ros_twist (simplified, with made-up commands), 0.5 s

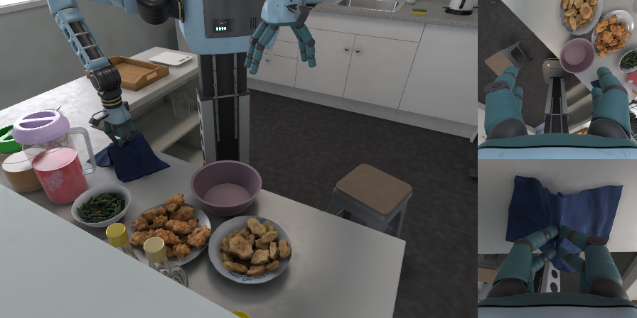R 153 -408 90, -1 1 -100, -72 -70 0, 0, tips 19 -5 131, 19 9 131, -19 5 127, -19 -9 127. L 494 -5 435, 0 0 -100, 0 -100 0, 112, tips 19 66 131, 19 -66 131, -19 -66 131, -19 66 131. Camera 1120 -270 678, -77 21 -60, 27 96 -1

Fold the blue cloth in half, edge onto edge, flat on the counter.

right_twist: {linear: {x: -0.030, y: -0.034, z: 0.153}, angular: {x: 0.11, y: 0.12, z: 0.01}}
right_gripper: {position: 0.000}
right_thumb: {thumb_x: 0.000, thumb_y: 0.000, thumb_z: 0.000}
right_index: {index_x: 0.000, index_y: 0.000, index_z: 0.000}
right_middle: {middle_x: 0.000, middle_y: 0.000, middle_z: 0.000}
right_ring: {ring_x: 0.000, ring_y: 0.000, ring_z: 0.000}
left_twist: {linear: {x: 0.001, y: -0.001, z: 0.000}, angular: {x: 0.00, y: 0.00, z: 0.00}}
left_gripper: {position: 0.112}
left_thumb: {thumb_x: 0.000, thumb_y: 0.000, thumb_z: 0.000}
left_index: {index_x: 0.000, index_y: 0.000, index_z: 0.000}
left_middle: {middle_x: 0.000, middle_y: 0.000, middle_z: 0.000}
left_ring: {ring_x: 0.000, ring_y: 0.000, ring_z: 0.000}
